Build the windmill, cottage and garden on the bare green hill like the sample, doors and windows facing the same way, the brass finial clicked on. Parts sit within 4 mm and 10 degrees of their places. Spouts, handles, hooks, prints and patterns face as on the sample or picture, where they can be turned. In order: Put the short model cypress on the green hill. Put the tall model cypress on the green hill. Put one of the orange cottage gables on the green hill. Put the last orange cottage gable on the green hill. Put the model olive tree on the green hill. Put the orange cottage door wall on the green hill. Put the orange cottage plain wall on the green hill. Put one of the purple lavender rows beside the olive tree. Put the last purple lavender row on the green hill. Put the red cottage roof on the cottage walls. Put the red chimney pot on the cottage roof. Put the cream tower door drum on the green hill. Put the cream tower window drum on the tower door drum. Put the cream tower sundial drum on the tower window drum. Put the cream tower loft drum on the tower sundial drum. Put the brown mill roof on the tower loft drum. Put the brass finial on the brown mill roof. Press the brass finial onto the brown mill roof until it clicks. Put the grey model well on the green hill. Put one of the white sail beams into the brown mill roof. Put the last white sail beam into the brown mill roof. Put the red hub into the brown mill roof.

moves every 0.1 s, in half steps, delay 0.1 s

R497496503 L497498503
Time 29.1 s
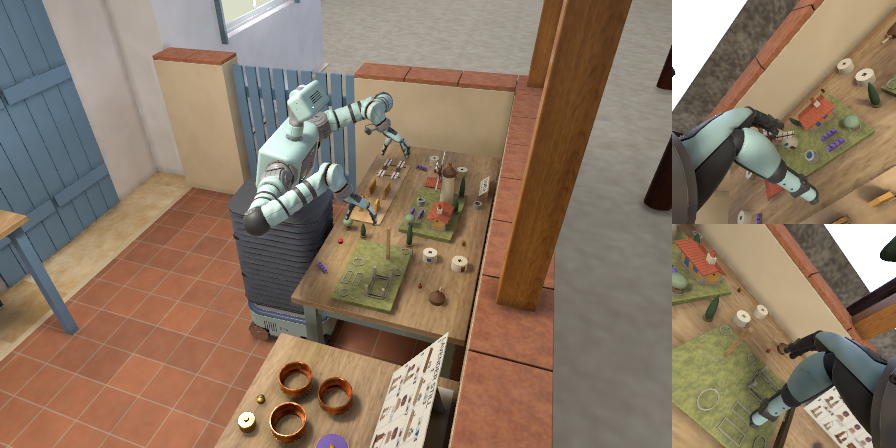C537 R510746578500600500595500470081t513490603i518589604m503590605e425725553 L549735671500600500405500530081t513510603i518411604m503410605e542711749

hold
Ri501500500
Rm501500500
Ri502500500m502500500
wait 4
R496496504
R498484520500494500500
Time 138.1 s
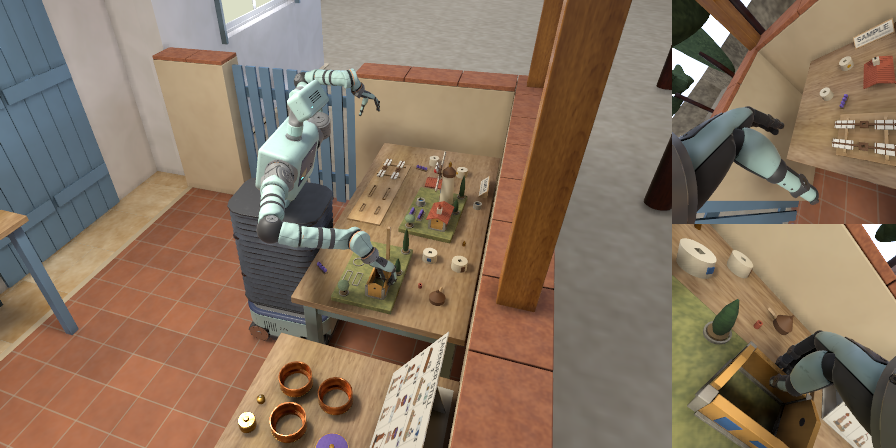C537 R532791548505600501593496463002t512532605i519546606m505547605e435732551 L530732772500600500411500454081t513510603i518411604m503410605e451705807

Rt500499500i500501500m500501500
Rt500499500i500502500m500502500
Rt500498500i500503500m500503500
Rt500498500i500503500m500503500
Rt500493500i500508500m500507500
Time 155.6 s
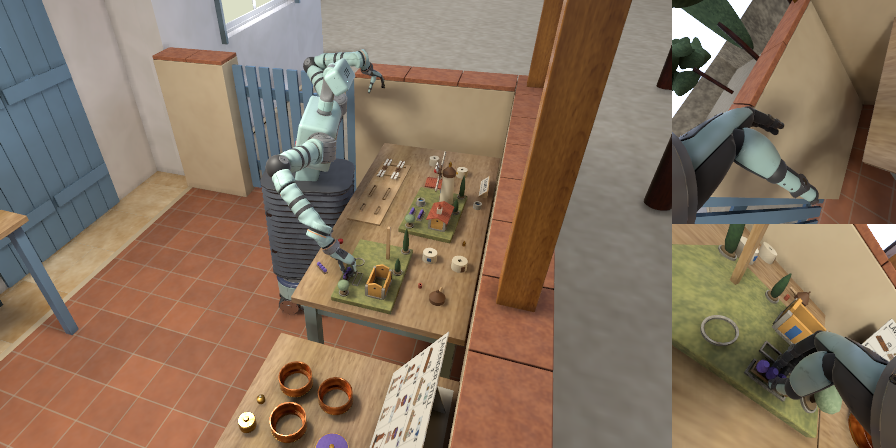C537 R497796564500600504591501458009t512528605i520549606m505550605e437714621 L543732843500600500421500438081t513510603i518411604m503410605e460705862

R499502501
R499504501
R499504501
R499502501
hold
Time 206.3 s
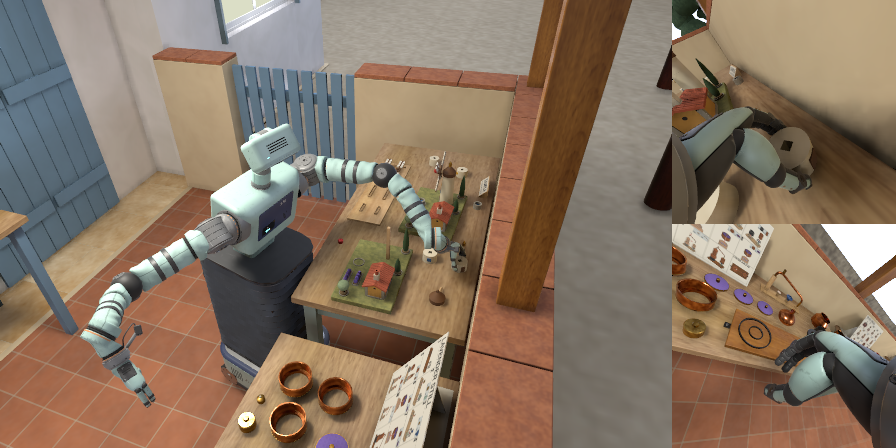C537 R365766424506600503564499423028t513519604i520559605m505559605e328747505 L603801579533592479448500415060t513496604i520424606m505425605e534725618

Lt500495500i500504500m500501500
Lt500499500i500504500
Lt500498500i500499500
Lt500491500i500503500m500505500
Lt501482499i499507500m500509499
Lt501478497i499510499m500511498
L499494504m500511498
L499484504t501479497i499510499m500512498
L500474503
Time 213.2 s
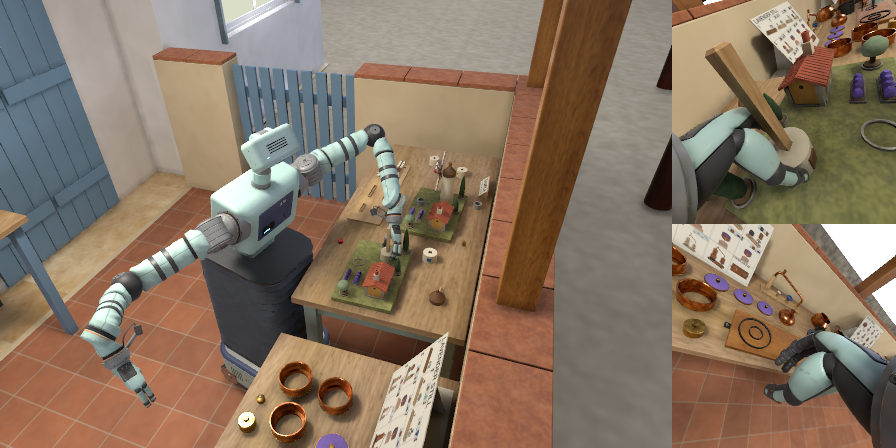C537 R365766424506600503564499423028t513519604i520559605m505559605e329747505 L537796589466593486458498591051t513491605i520428605m505427605e528714676

L499498501
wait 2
Lt501484498i499508500m500509499
Lt500494500i500503500m500503500
Lt500501500i500499500m500499500
Lt500501500m500499500
Lt500501500i500498500m500498500
Lt500502500i500497500m500497500
Lt500507500i500494500m500494500
Lt500506500m500496500
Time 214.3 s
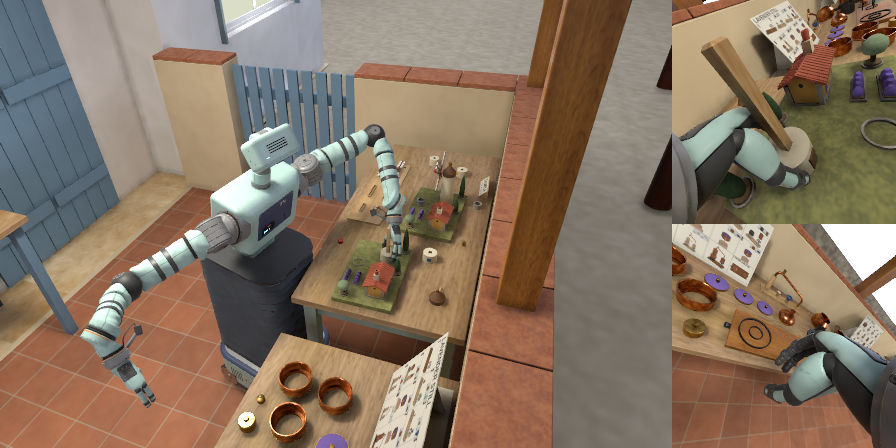C537 R365766424506600503564499423028t513519604i520559605m505559605e329747505 L537796589467593486458499591057t513494605i520425605m505425605e528714676

Lt500504500i500498500m500499500
hold
L500496503t500503500i500498500m500498500
L504482504
L509466508500498500500
L512446513503494500500
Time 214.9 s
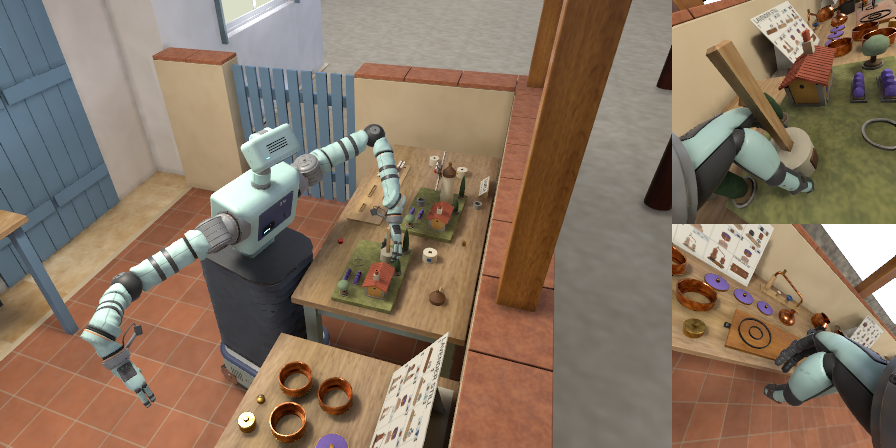C537 R365766424506600503564499423028t513519604i520559605m505559605e329747505 L537794589467593486458499591070t513502605i520420606m506420605e528714677

L511428518510488498500
L504426520518476495500
L498430520525464493500e475456513
L501434520526460491500e482462502
L508436518528460490500
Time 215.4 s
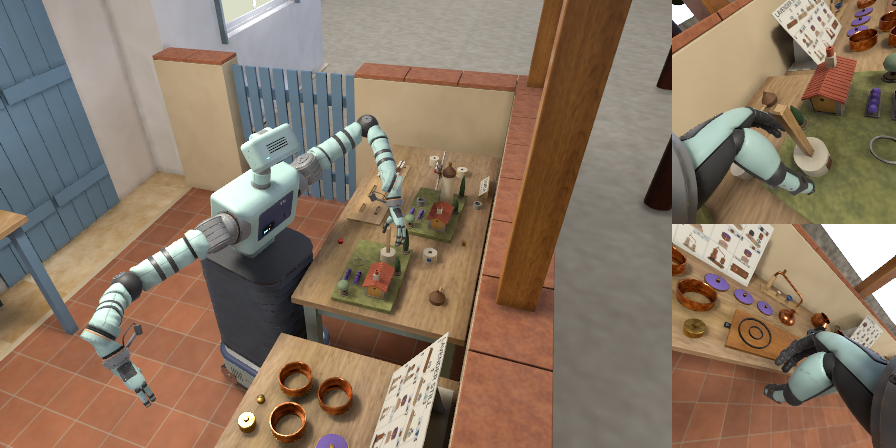C537 R365766424506600503564499423028t513519604i520559605m505559605e329747505 L539777594472596492442490581071t513503605i520419605m506419605e521705682

L524444516528458490500
L539456508528458490500m500499500
L551476497529458491500
L557494490529458491500
L560512484529460491500e531480405
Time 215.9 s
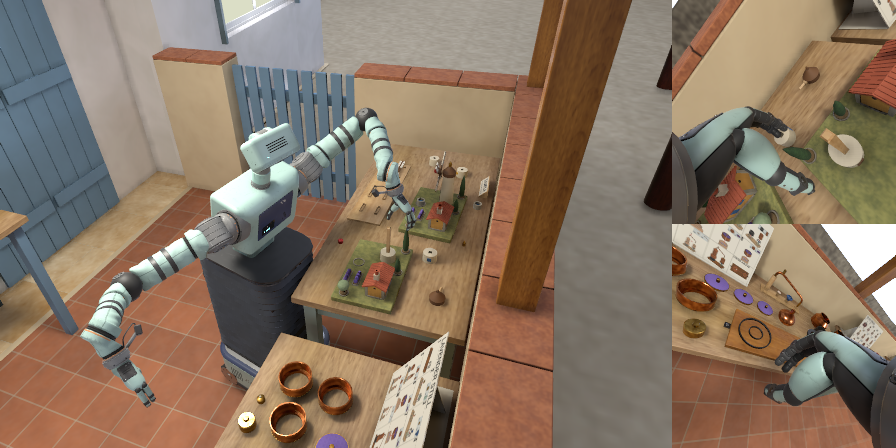C537 R365766424506600503564499423028t513519604i520559605m505559605e329747505 L548764596481598508414480547071t513503605i520419605m506419605e521696674

L557522481528460490500e529488395
L555530480528460490500e526496387
L554534481528458490500e526516389
L551540481528458490500
L549544482528460490500
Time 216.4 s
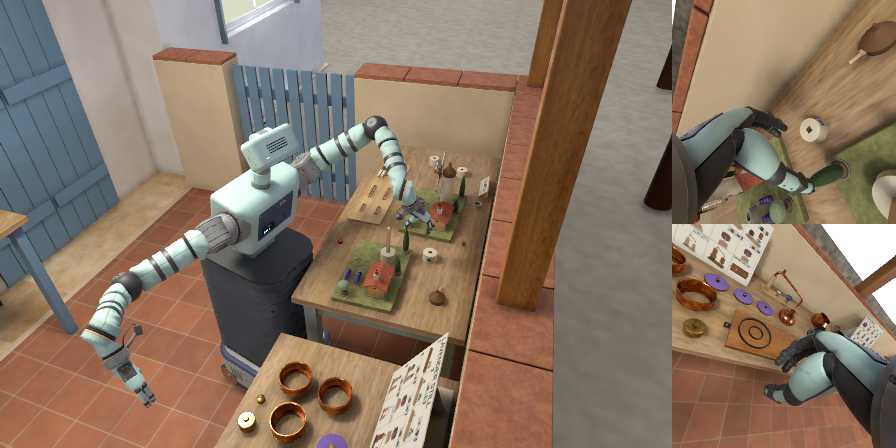C537 R365766424506600503564499423028t513519604i520559605m505559605e329747505 L565770591483595527402481504072t513503605i520419605m506419605e528694647

L546546482526460491500e513556389
L543550482526460491500e512582396
L539556486526462491500e506596401
L532558491525464493500e496608411
L518554498517476493500
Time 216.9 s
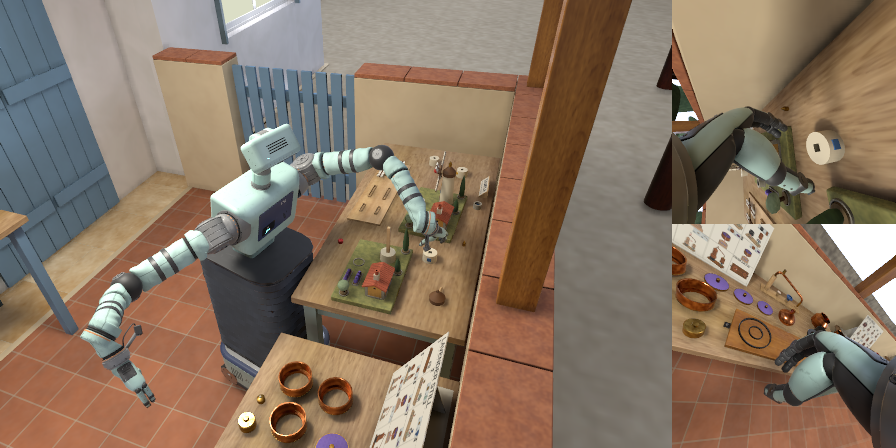C537 R365766423506600503564499423028t513519604i520559605m505559605e328747505 L578783586476587543408494462072t513503605i520419605m506419605e531711618

L507548504508490497500
L502528507
hold
L497500503
hold
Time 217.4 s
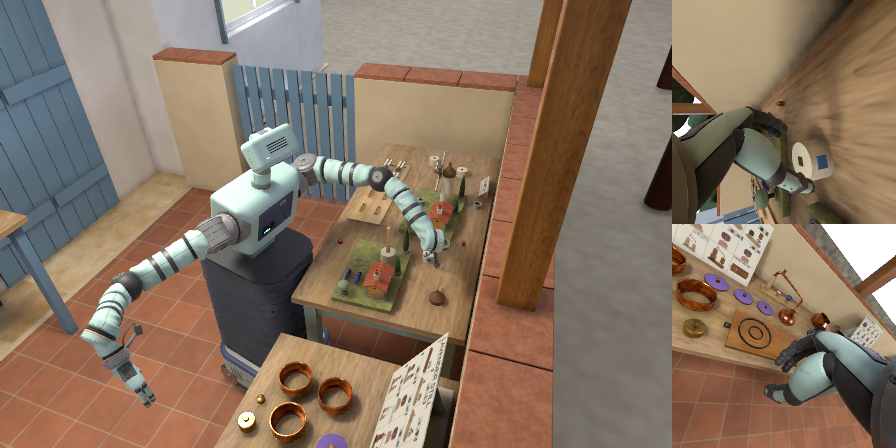C537 R365766424506600503564499423028t513519604i520559605m505559605e328747505 L581792586474584548413500452072t513503605i520419605m506419605e530724609

hold
hold
hold
L499500504
hold
hold
